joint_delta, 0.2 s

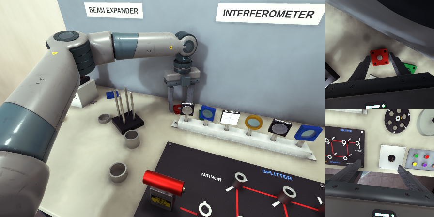R joints 6 133 21 117 140 -90 34, 365 -374 239, 0 0 -100, 0 -100 0, 128. L joints 107 31 -102 84 -75 88 -90, 677 185 14, 0 0 -100, 62 -79 0, 68. Torso joints 514. Base. Head 23 35. Camera 135 34 397, 76 32 -57, 39 -92 0

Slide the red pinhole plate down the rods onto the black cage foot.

L500499500499501501499481 B500500500
